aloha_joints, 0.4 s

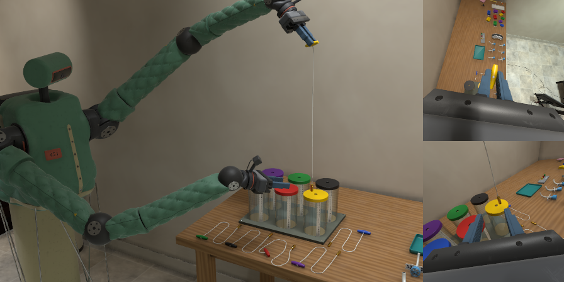R joints 60 -13 -44 63 -127 39 -18, 959 432 222, 46 86 -24, 88 -47 0, 45. L joints -37 145 45 51 -61 65 11, 998 533 721, 69 6 -72, 9 -100 0, 13. Torso joints 613. Camera 1930 -906 922, -67 67 -31, 72 70 -4
[-0.654, 2.537, 0.785, 0.891, -1.066, 1.135, 0.197, 0.12, 1.042, -0.224, -0.762, 1.097, -2.213, 0.677, -0.321, 0.41, 0.613]

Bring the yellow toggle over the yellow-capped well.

[-0.676, 2.550, 0.787, 0.859, -1.057, 1.130, 0.182, 0.00, 1.042, -0.224, -0.762, 1.098, -2.213, 0.677, -0.320, 0.41, 0.613]
